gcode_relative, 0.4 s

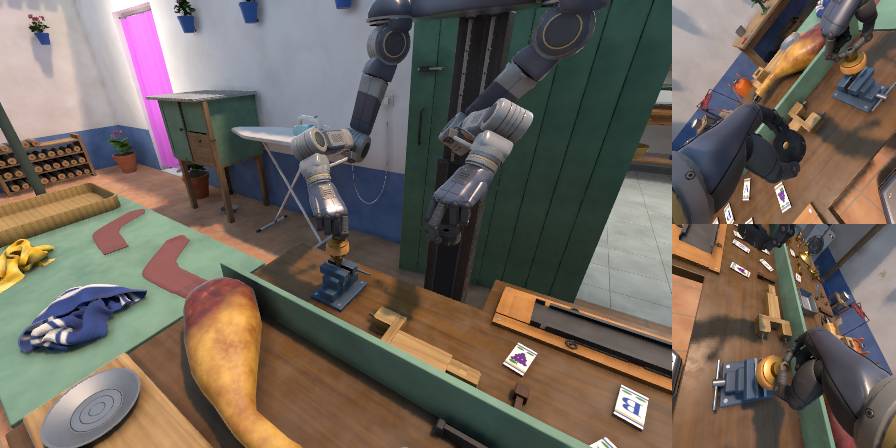R 478 -122 170, 0 0 -100, 50 87 0, 5, tips 18 32 106, 18 60 108, 6 45 62, -10 43 56, -22 42 51. L 415 119 233, 0 0 -100, -94 34 0, 52, tips 15 -13 124, 24 -79 126, 6 -80 125, -10 -43 56, -22 -42 51. Base. Camera 996 284 555, -70 -55 -46, -60 80 -4

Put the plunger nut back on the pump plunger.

T1 G91 G1 X-2.0 Y-0.6 Z-0.4 A0.3 B0.0 C-43.8 S0.0
T2 G91 G1 X0.0 Y0.0 Z0.0 A0.0 B0.0 C0.0 S36.8
